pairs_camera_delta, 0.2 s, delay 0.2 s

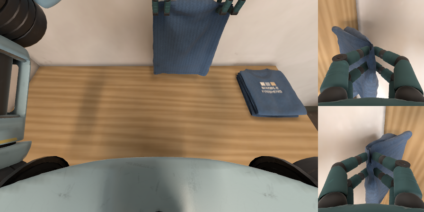R 229 -352 415, 0 -12 99, 0 99 12, 3, tips 18 -11 128, 19 8 128, -19 10 129, -19 -8 129. L 7 -351 416, 0 -12 99, 0 -99 -12, 0, tips 18 8 128, 19 -8 128, -19 -9 128, -19 10 129. Base. Head 0 62. Camera 635, 0 -47 -88

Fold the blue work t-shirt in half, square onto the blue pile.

R: position x=-3 y=+0 z=-1 rotation rx=+0.0 ry=+0.0 rz=+0.2 grip=-3 thumb thumb_x=+1 thumb_y=+25 thumb_z=-15 index index_x=+0 index_y=-36 index_z=-29 middle middle_x=+0 middle_y=-37 middle_z=-30 ring ring_x=+0 ring_y=+37 ring_z=-30 | L: position x=-3 y=+0 z=-1 rotation rx=-0.1 ry=+0.4 rz=+0.4 thumb thumb_x=+1 thumb_y=-25 thumb_z=-16 index index_x=+0 index_y=+36 index_z=-29 middle middle_x=+0 middle_y=+37 middle_z=-30 ring ring_x=+0 ring_y=-39 ring_z=-31 | base forward=+0 left=-14 turn_left=+0.0 | head pan=-0.1 tilt=-0.1
